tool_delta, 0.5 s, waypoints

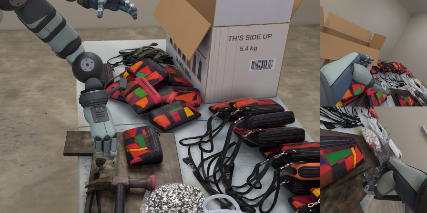R -95 617 854, -1 100 0, 39 0 -92, 10, tips 15 23 90, 14 56 91, 5 36 63, -8 34 56. L -102 412 1245, 33 24 -91, -94 8 -32, 81, tips 13 10 103, 18 -89 104, 3 -89 105, -11 -90 102. Camera 653, 2 49 87, 100 -4 0

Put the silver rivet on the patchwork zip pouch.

R511509528t500500501i500500501m500500500r500500500 L500500500500500500500
